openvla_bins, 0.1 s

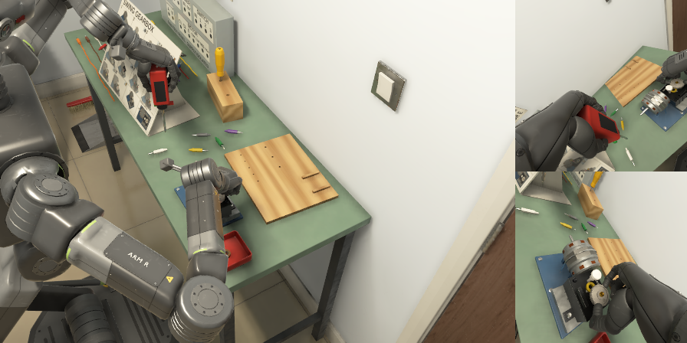R -100 72 1192, -5 68 73, 41 -65 64, 19, tips 17 23 107, 17 69 108, 6 45 62, -10 43 56, -22 42 51. L -249 -215 1175, -2 69 72, -94 22 -24, 35, tips 5 -20 123, 22 -69 125, 5 -71 126, -13 -71 122, -27 -67 109. Base. Camera 992, 3 -69 -72

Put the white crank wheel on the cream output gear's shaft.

128 129 129 128 128 128 10 128 128 128 128 128 128 128 128 128 128 128 128 128 128 128 128 128 128 128 128 128 54 128 128 128 128 128 128 128 128 128 128 128 128 128 128 128 128 128 128
